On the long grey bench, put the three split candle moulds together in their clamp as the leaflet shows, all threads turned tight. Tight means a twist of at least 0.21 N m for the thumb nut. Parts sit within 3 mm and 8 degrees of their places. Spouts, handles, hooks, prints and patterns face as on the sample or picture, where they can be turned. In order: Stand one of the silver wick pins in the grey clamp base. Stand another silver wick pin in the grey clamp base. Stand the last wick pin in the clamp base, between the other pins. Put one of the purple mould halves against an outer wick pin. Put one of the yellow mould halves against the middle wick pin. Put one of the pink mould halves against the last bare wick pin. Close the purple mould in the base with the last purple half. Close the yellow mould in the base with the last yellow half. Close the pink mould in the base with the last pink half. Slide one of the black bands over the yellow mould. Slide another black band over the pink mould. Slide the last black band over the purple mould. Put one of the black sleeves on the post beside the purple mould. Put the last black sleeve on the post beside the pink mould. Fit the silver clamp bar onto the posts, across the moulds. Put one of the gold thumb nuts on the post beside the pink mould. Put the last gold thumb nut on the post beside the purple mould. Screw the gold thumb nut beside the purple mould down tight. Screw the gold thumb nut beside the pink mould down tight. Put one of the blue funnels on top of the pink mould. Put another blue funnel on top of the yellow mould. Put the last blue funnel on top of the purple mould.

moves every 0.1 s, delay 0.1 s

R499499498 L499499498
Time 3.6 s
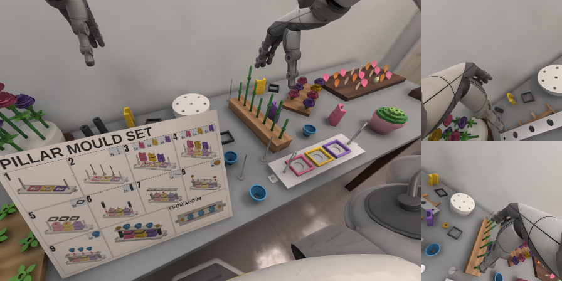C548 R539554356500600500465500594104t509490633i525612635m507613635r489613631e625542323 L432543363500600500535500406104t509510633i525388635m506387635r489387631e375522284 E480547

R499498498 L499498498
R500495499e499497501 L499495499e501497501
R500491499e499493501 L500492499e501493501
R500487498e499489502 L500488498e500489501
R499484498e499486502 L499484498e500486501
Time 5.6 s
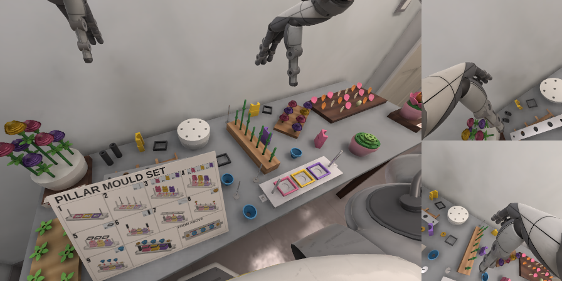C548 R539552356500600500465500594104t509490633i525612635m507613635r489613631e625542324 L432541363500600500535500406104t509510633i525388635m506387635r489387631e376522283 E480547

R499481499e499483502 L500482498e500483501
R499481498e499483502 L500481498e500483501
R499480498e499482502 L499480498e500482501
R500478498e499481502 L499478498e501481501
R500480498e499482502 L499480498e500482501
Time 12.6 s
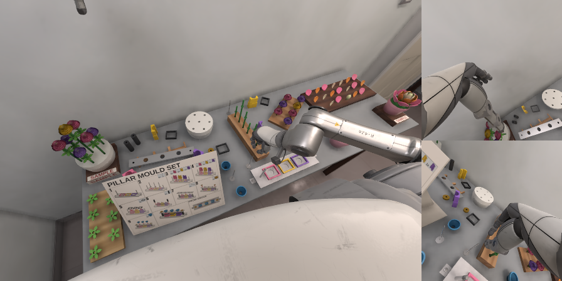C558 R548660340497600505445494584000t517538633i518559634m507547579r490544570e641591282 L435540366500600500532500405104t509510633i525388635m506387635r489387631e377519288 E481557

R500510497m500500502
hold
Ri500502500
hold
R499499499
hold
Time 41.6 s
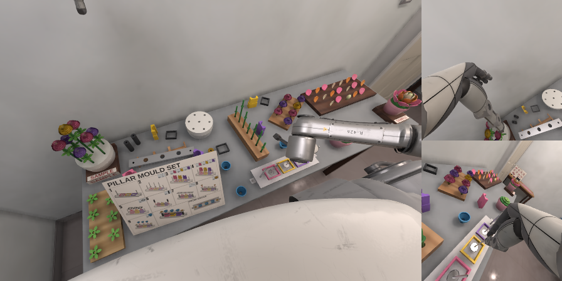C558 R592669338504600504583494555000t517540634i518557636m507547576r490543568e640582294 L435540366500600500532500405104t509510633i525388635m506387635r489387631e377519288 E481557

hold
hold
R499501499
R499504500
R499504500
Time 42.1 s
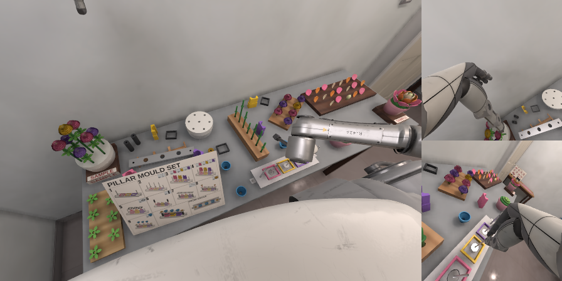C558 R591670338504600504583494556000t517540634i518557636m507547576r490543568e640582294 L435540366500600500532500405104t509510633i525388635m506387635r489387631e377519288 E481557

R500503499
R500503499
R499503498
R499502498
R500502499
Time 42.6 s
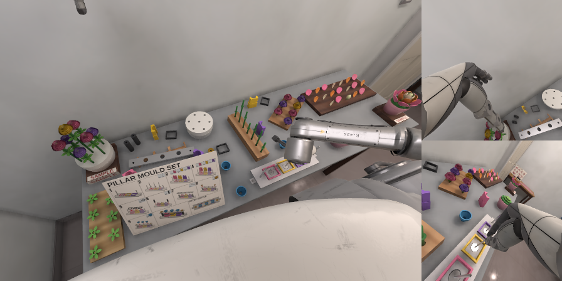C558 R591673338504600504583494556000t517540634i518557636m507547576r490543568e640584294 L435540366500600500532500405104t509510633i525388635m506387635r489387631e377519288 E481557

hold
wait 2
Rt501502500i500499500
Rt500501500i500499500
Rt500499500i500501500
hold
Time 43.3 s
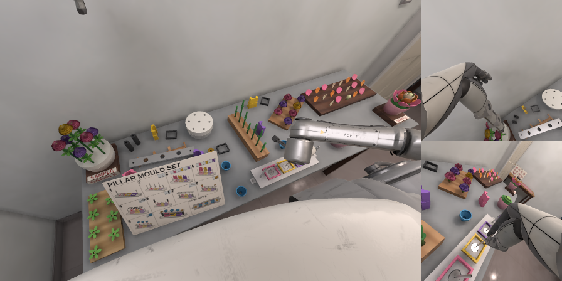C558 R592673339504600504583494556000t517540634i518558636m507547576r490543568e640584294 L435540367500600500532500405104t509510633i525388635m506387635r489387631e377519288 E481557

Rt500499500i500501500
Rt500498500i500502500
Rt499495500i499505500
Rt499492500i499510500m500500502r500500502
Rt498490500i498513500
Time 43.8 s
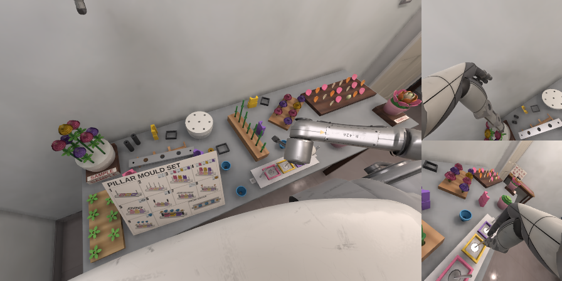C558 R592673338504600504583494555002t516536634i518561636m507547576r490543568e640584294 L435540366500600500532500405104t509510633i525388635m506387635r489387631e377519288 E481557

Rt498489500i499513500m500500502r500500503
Rt498488500i499512500m500500502
Rt498488500i500512500m500500502
Rt498488500i500512500
Rt499491500i500510500
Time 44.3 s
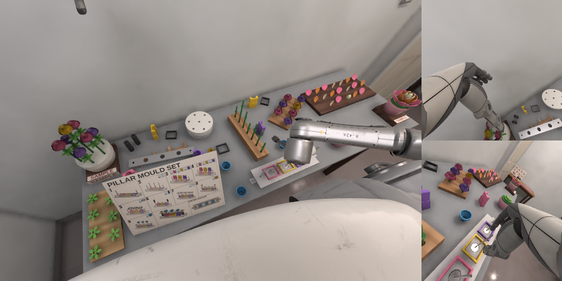C558 R592673338504600504583494556029t513519634i516581636m507547579r490543571e640584294 L435540366500600500532500405104t509510633i525388635m506387635r489387631e377519288 E481557

hold
Rt500499500
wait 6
R499496498
R499490498e501498499
R498481501500502500500
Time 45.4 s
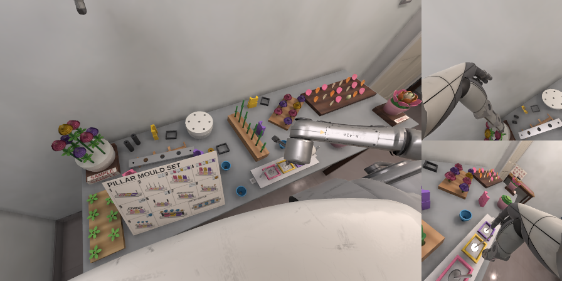C558 R591673338504600504583494556039t512513634i516588636m507547580r490543571e640584294 L435540366500600500532500405104t509510633i525388635m506387635r489387631e377519288 E481557

R497473503500505500500
R494473511500512500500
R491483520499521500500e484509527
R487493526499527501500e476512539
R486498529500528501500e472510542
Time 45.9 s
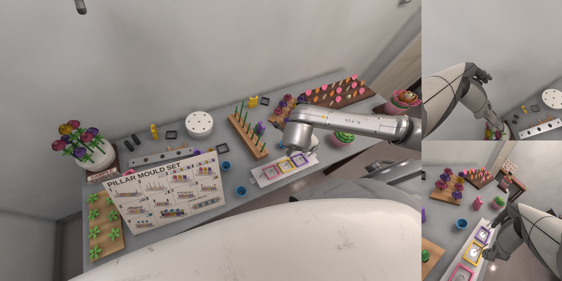C558 R589662344504600503592495540039t512513634i516588636m507547580r490543571e637583300 L435540367500600500532500405104t509510633i525388635m506387635r489387631e376519289 E481557

R486500529500528500500e471507541
R487501528499529500500e471503539
R487502527500529501500e471501536
R487503527500528501500e471499533
R487504527500528501500e470497532
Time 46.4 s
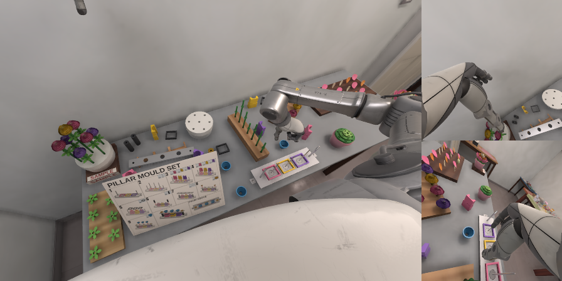C558 R583663359504600500599496487039t512513634i516588636m507547580r490543571e623586320 L435541366500600500532500405104t509510633i525388635m506387635r489387631e377519288 E481557

R487505527501529501500e470496530
R488506527501529501500e470496528
R488507528501528501500e468496527
R488507527501528501500e467497525
R487507527501528501500e467505519
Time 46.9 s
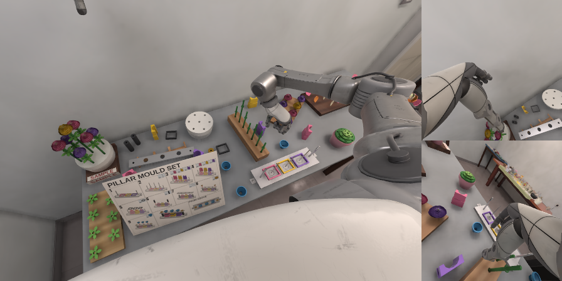C558 R576667374502600499578498437039t512513634i516588636m507547580r490543571e607584335 L435541366500600500532500405104t509510633i525388635m506387635r489387631e377519288 E481557

R488509527502527501500e466513515
R488510525502526501500
R490510520501522501500
R493509513501516501500
R497507506501509500500
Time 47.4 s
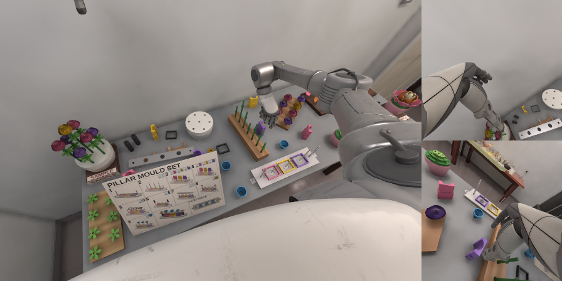C558 R569672389500600499539499408039t512513634i516588636m507547580r490543571e590588343 L435540366500600500532500405104t509510633i525388635m506387635r489387631e377519287 E481557

hold
R499500498
hold
hold
R499504498501500500500
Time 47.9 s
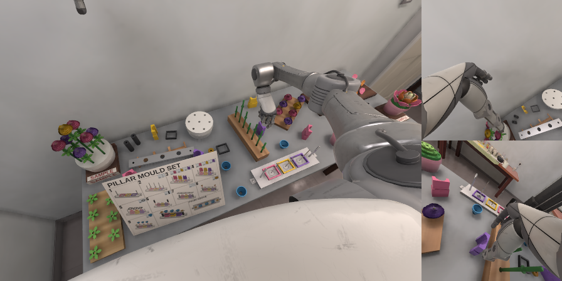C558 R569674391500600500531500405039t512513634i516588636m507547580r490543571e587590344 L435540366500600500532500405104t509510633i525388635m506387635r489387631e377519288 E481557

R499511498
R500515498
R500516498
R499514498
R500511498
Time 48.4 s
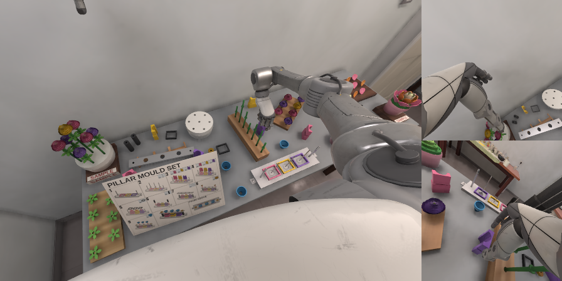C558 R569681391500600500531500405039t512513634i516588636m507547580r490543571e583593343 L435540366500600500532500405104t509510633i525388635m506387635r489387631e377519288 E481557

R500505498
hold
hold
Ri500499500
Rt501504500i500496500
Rt501503500
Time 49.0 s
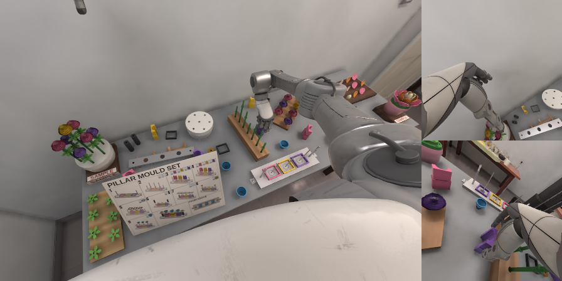C558 R569684391500600500531500405039t512513634i516588636m507547580r490543571e581595343 L435540366500600500532500405104t509510633i525388635m506387635r489387631e377519288 E481557

Ri500495500
Rt500502500i500495500
Ri500494500
Rt501502500i500494500
Rt501504500i500494500
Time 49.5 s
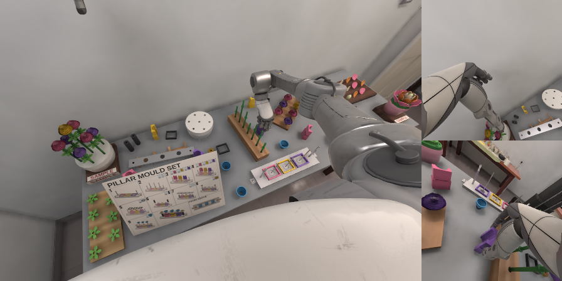C558 R569684391500600500531500405031t513517634i516581636m507547580r490543571e581595343 L435540366500600500532500405104t509510633i525388635m506387635r489387631e377519288 E481557

Ri500494500
Rt500503499i500496499
Rt500507499i501492498m500500498r500500498
R499499498t501512498i502488497m500500496r500500497
Rt501513498
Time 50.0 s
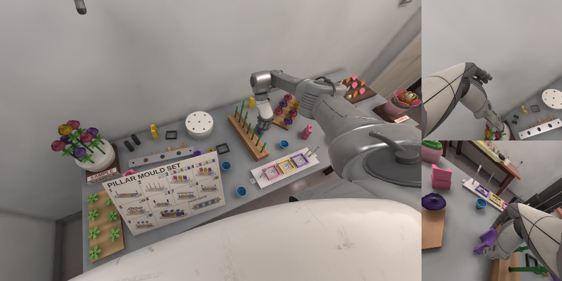C558 R569684390500600500531500405028t513518634i516577635m507547579r490544570e581595343 L435540366500600500532500405104t509510633i525388635m506387635r489387631e377519288 E481557

Rt501513498i501488498m500500497r500500497
Rt501513498m500500497r500500497
Rt501513498m500500497r500500497
Rt501512498m500500497r500500497
Rt501512498m500500497r500501497
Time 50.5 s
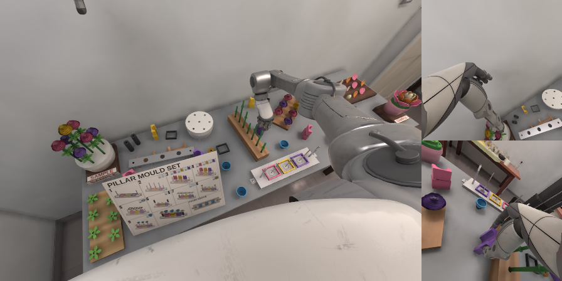C558 R569684391500600500531500405027t513519634i516577636m507547573r490544565e581595343 L435540366500600500532500405104t509510633i525388635m506387635r489387631e377519288 E481557

R499497498t500512498m500500497r500501497
R500490498t500512498m500500497r500501497
R501482496500498500500t500512498m500501497
R507473490500492500500t500512498r499501498
R514466483500485500500t500512498
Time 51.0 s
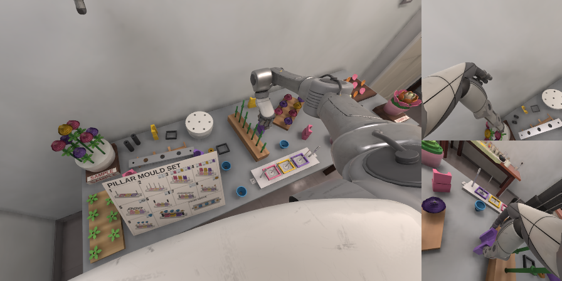C558 R569679390500600501534500406028t513518634i516577636m507548569r490545561e584593343 L435540366500600500532500405104t509510633i525388635m506387635r489387631e377519287 E481557

R520465476500478500500t500512498r499502499
R523468472500474500500t500512498
R524472471499472500500t500512498
R524474471499471500500t500512498
R524476471499471500500t500512498
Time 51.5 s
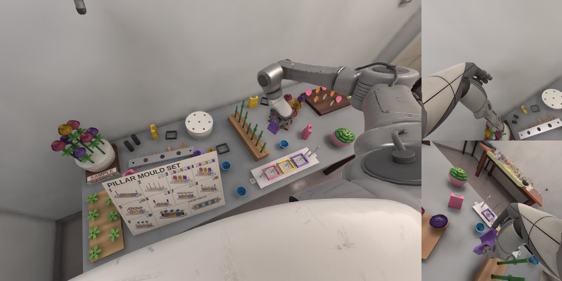C558 R580663377500600502571501430028t513518634i516577636m507548568r489547560e608579336 L435540366500600500532500405104t509510633i525388635m506387635r489387631e377519288 E481557

R525478472499472499500t500512498
R525479471499472499500t500512498
R524480471499472500500t500512498
R524481471499472500500t500512498
R525483472499472499500t500512498
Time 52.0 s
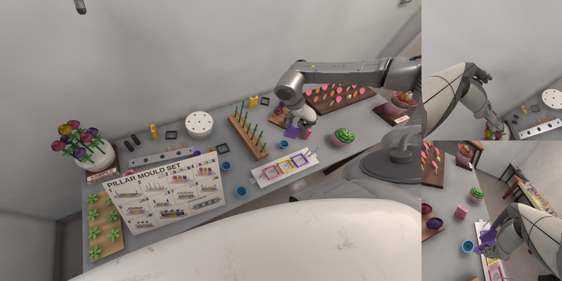C558 R594652362499600501597501476028t513518634i516576636m507548568r489547560e626562325 L435540366500600500532500405104t509510633i525388635m506387635r489387631e377519288 E481557

R524485472499473499500t500512499
R524486471499473500500t500512499
R524490471500473500500t500512498
R523497473500474500500t500513498
R516517481500481500500t500513498
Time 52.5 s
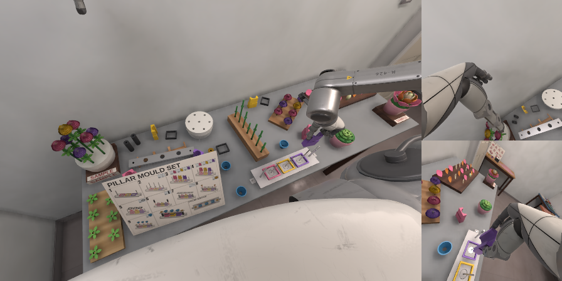C558 R607646348500600501596500527028t513518634i516576636m507548568r489547560e638542307 L435540366500600500532500405104t509510633i525388635m506387635r489387631e376519288 E481557

R509536489500489500500t500512498
R503544496t500512498
R500542499500499500500t500512498
R499537499t500513498
R499532498t500513498
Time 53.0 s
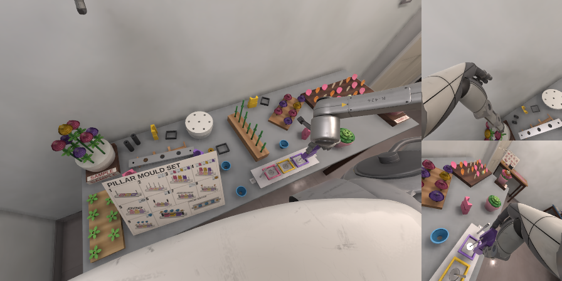C558 R611666344500600500591501542028t513518634i516576636m507548568r489547560e638549306 L435541367500600500532500405104t509510633i525388635m506387635r489387631e376519288 E481557

R500525498t500512498
R500518498t500512498
R499510498t500512498
Rt500512498
Rt500512498
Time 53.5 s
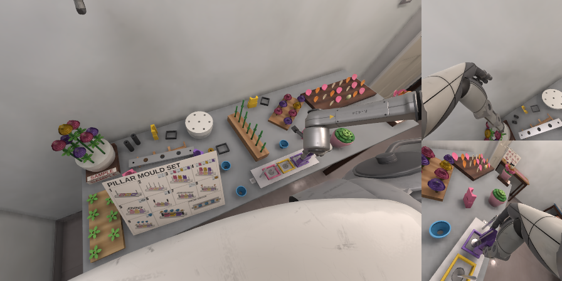C558 R611677344500600500591500541028t513518634i516576636m507548568r489547560e637560310 L435540366500600500532500405104t509510633i525388635m506387635r489387631e376519288 E481557

Rt500512498
Rt500512499
Rt500512499
R500499500500500499500t500512499
R500501501500501498500t500513498
R500503500499501498500t500513498
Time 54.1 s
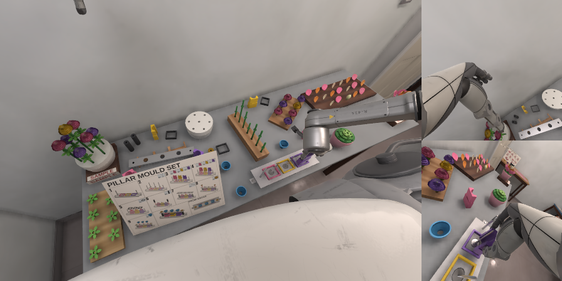C558 R611677344500600500591500541028t513518634i516576636m507548568r489547560e637560310 L435540366500600500532500405104t509510633i525388635m506387635r489387631e376519288 E481557

R500505499t500513498
R499506499500500499500t500512498
R499506499t500512498
R499504499t500512498
Rt500513498
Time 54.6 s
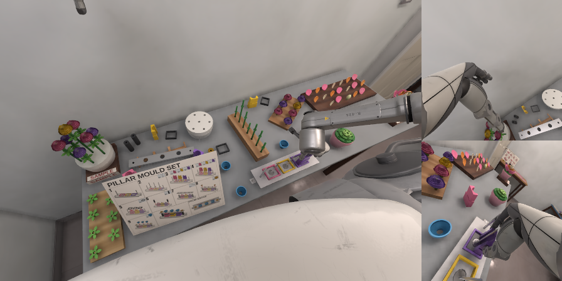C558 R611680345502600499591498541028t513518634i516576636m507548568r489547560e636564311 L435540366500600500532500405104t509510633i525388635m506387635r489387631e376519288 E481557

Rt500512498
Rt500512498
Rt500512499
Rt500512499
Rt500509499i501491498
Rt500503499i500497499
Rt500500499i500501500
Rt500499500
Ri500501500
Rt500499500
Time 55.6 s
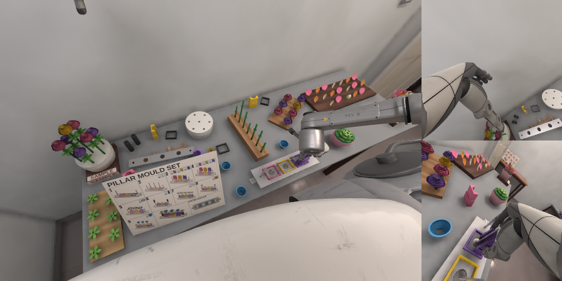C558 R611681345502600499591498540031t513517634i516578636m507548568r489547560e635564311 L435540366500600500532500405104t509510633i525388635m506387635r489387631e376519288 E481557

Rt499497500i500503500
Rt499495500i500507500m500499503r500499503
Rt499496500i500508500m500499507r501497507
Rt500499500i500505500m500498508r501497507
Rt500502500m500500507r500498507
Rt500503500m500500505r500499505
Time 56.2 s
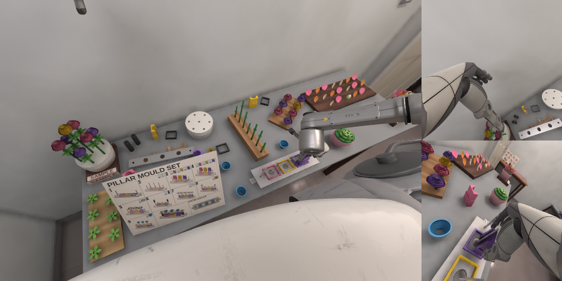C558 R611681345502600499591498540038t512512634i516586636m507546575r489544567e635564311 L435540366500600500532500405104t509510633i525388635m506387635r489387631e376519288 E481557

R500498498m500501504
R500493498r500500502
R500486499
R499475499
R497466498
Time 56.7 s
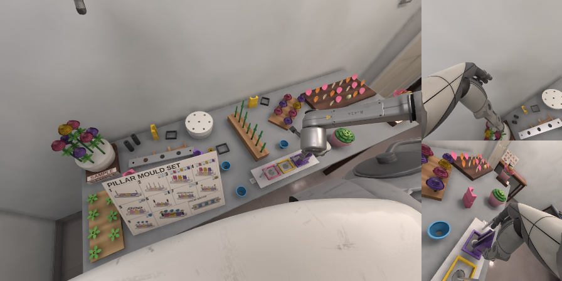C558 R611677345502600499591498540036t513515634i516586636m507547580r489543571e636562310 L435540366500600500532500405104t509510633i525388635m506387635r489387631e376519288 E481557

R487461497500497500500
R474461497500494501500
R462468497500492501500
R453476497500489500500
R448482496500488500500
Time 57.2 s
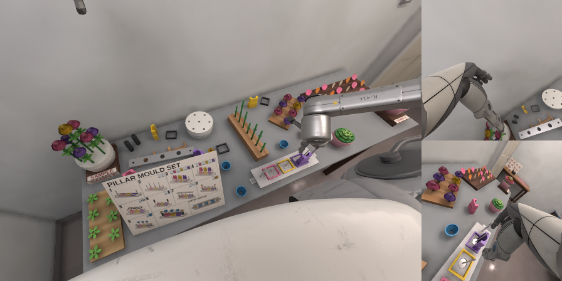C558 R599658344502600500587499549036t513515634i516586636m507547580r489543571e637551310 L435540366500600500532500405104t509510633i525388635m506387635r489387631e376519288 E481557

R446485496500488501500
R445487496500488501500e481520527
R445489495500487501500
R448491495500488501500
R453494496500489501500
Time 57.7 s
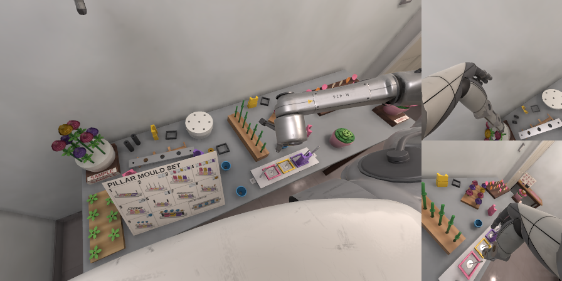C558 R571651342501600500574499568036t513515634i516586636m507547580r489543571e629561321 L435541366500600500532500405104t509510633i525388635m506387635r489387631e377519288 E481557

R464498497500492500500
R477501497500495500500
R489501498500497501500
R496500498
hold
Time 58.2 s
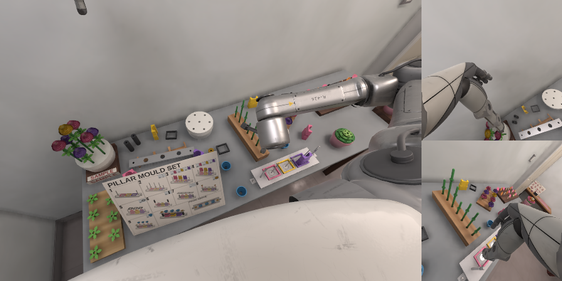C558 R557651341500600500566500575036t513515634i516586636m507547580r489543571e620570330 L435541366500600500532500405104t509510633i525388635m506387635r489387631e377519288 E481557

hold
hold
B500497499
B500493498
B500488498
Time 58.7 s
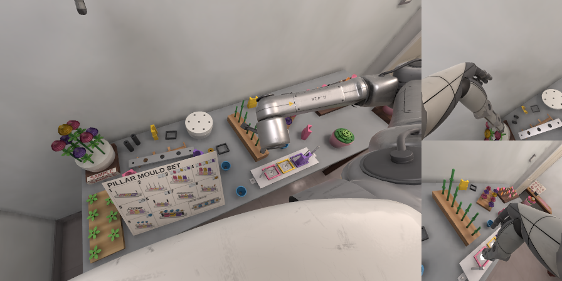C558 R557651341500600500566500575036t513515634i516586636m507547580r489543571e620570330 L435541366500600500532500405104t509510633i525388635m506387635r489387631e377519288 E481557

B500482497
B499476495
B499472494
B499468493
B499463492
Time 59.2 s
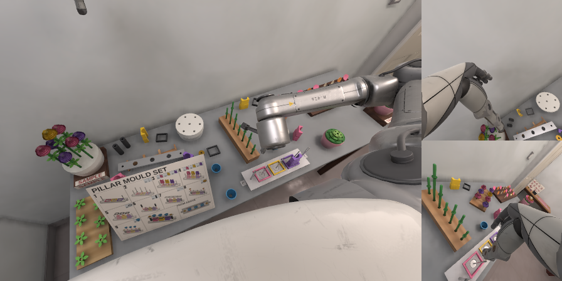C558 R557651341500600500566500575036t513515634i516586636m507547580r489543571e618570330 L435541366500600500532500405104t509510633i525388635m506387635r489387631e375519287 E481557

B499458491
B499454490
B499451489
B499448489
B499444488
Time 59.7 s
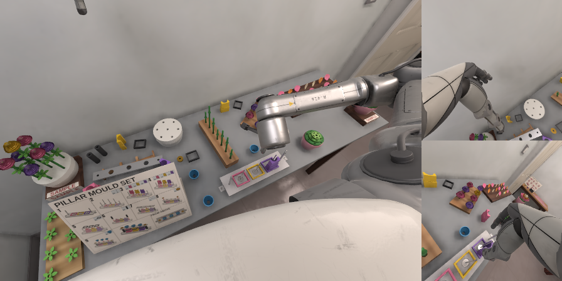C558 R557651341500600500566500575036t513515634i516586636m507547580r489543571e617570329 L435541366500600500532500405104t509510633i525388635m506387635r489387631e374519287 E481557

B498441487
B498439487
B498436486
B499435486
B498433486
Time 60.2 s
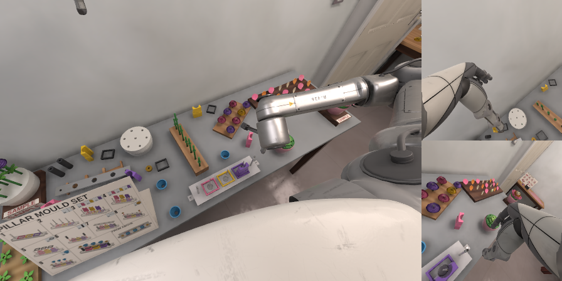C558 R557651341500600500566500575036t513515634i516586636m507547580r489543571e616570329 L435541366500600500532500405104t509510633i525388635m506387635r489387631e373519286 E481557

B498433486
B498432485
B498432485
B498433485
B498433486
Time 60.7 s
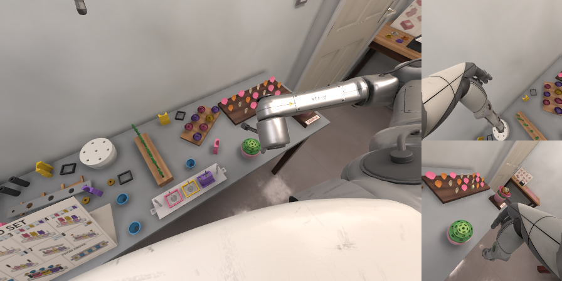C558 R557651341500600500566500575036t513515634i516586636m507547580r489543571e615570329 L435541366500600500532500405104t509510633i525388635m506387635r489387631e373519286 E481557

B499434486
B498436486
B498438486
B498440487
B499443488
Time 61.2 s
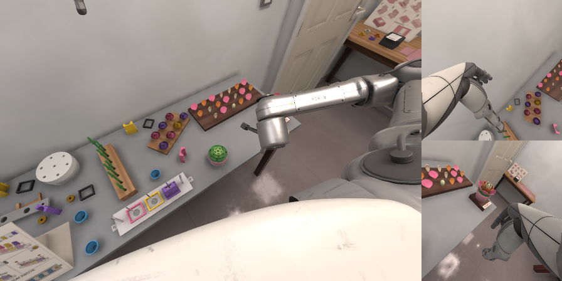C558 R557651341500600500566500575036t513515634i516586636m507547580r489543571e616570329 L435541366500600500532500405104t509510633i525388635m506387635r489387631e373519286 E481557

B499446489
B499449489
B499453490
B499457491
B499461492
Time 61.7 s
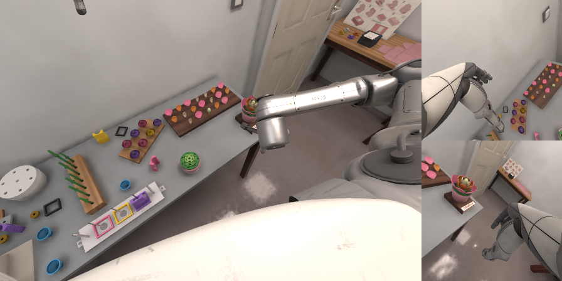C558 R557651341500600500566500575036t513515634i516586636m507547580r489543571e616570329 L435541366500600500532500405104t509510633i525388635m506387635r489387631e374519286 E481557

B499465492
B499470493
B500475495
B500481496
B500486497
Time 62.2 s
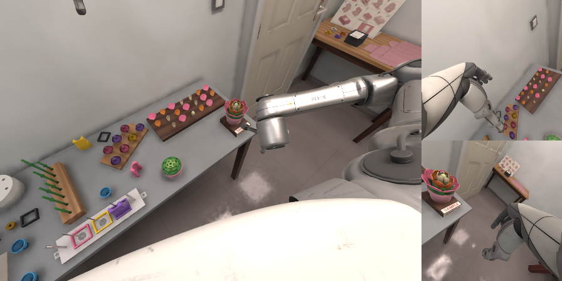C558 R556651341500600500566500575036t513515634i516586636m507547580r489543571e617570329 L435540366500600500532500405104t509510633i525388635m506387635r489387631e374519287 E481557

B500490498
hold
hold
hold
hold
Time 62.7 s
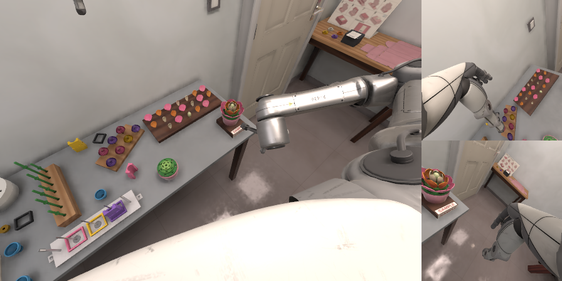C558 R557651341500600500566500575036t513515634i516586636m507547580r489543571e619570330 L435541366500600500532500405104t509510633i525388635m506387635r489387631e376519288 E481557

hold
hold
E505500
E525500
E557498
